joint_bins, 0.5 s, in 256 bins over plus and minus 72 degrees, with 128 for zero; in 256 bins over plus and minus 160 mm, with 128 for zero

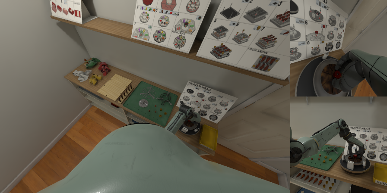R joints 47 7 97 -28 -79 49, 373 -437 969, 1 0 -100, -13 -99 0, 31, tips 20 31 148, 31 81 150, 8 81 150, -13 49 80. Torso joints 839. Base. Camera 101 -7 1807, 56 -5 -83, -10 -100 0

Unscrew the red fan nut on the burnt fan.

121 146 103 113 93 191 69 128 128 128 128 128 128 128 128 128 128 128 128 128 128 128 128
